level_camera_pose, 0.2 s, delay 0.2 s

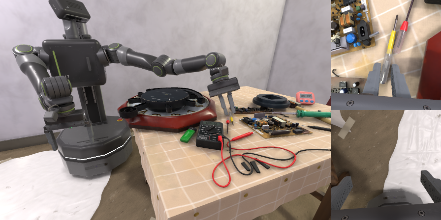R -347 303 466, 0 100 0, -95 0 -32, 110. L 245 225 542, 22 88 -42, -94 30 14, 16. Camera 795, -1 36 93, 100 3 0
R413576366500600500405500468110 L561556386522588458406530514016

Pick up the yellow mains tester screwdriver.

L562558385522588458406531514016
